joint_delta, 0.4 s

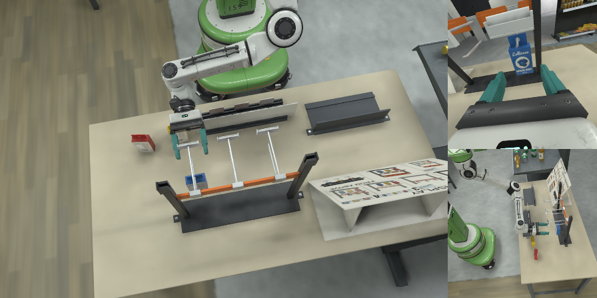R joints -7 52 102 90 26 -88 82, 847 -317 913, 97 -1 -23, -2 -100 -1, 73. Torso joints 538. Base. Camera 1240 -252 1842, -38 3 -92, 19 98 -5

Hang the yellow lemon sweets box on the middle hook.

R563461491570534347522509
